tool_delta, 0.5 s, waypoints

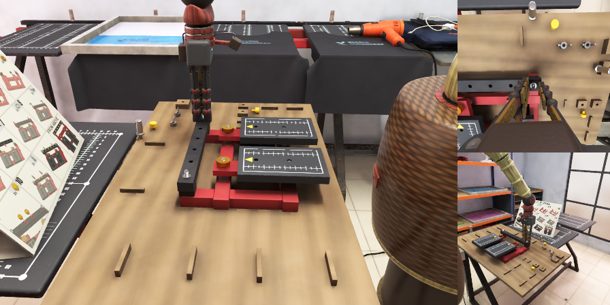R -66 365 845, 0 100 0, 3 0 100, 23. Camera 461, 0 50 87, 100 1 0

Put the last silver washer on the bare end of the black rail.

R502503484500500498506
